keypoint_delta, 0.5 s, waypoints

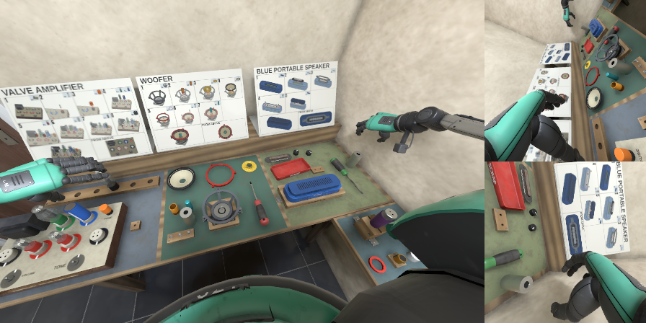R 531 416 532, 40 83 39, -70 0 72, 58, tips 15 10 124, 24 83 125, 6 83 125, -10 40 66, -22 39 59. L -426 363 246, -6 85 52, -83 24 -50, 96, tips 15 12 123, 21 -106 124, 4 -106 125, -13 -107 122, -28 -104 102. Base. Head -14 46. Camera 603, 0 73 68, 100 -1 0

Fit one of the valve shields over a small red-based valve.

R508591499497500503503500496t500500500m500500500r500500500l501501499 E500499
